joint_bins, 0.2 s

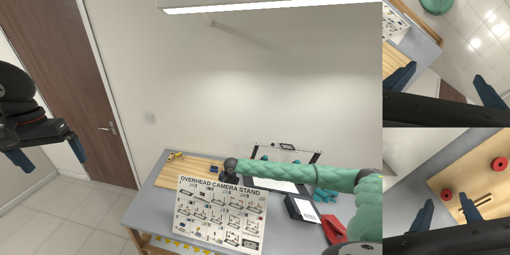R joints 39 69 -67 120 62 -77 100, 563 -388 57, 0 0 -100, 76 65 0, 50. L joints 107 64 -82 136 -68 100 -106, 499 253 538, 0 0 -100, 0 100 0, 110. Torso joints 863. Base. Camera 148 -27 798, 83 -25 -50, -29 -96 0

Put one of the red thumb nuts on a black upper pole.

127 127 127 126 127 129 126 115 128 128 128 128 128 128 128 255 128 128 128 128
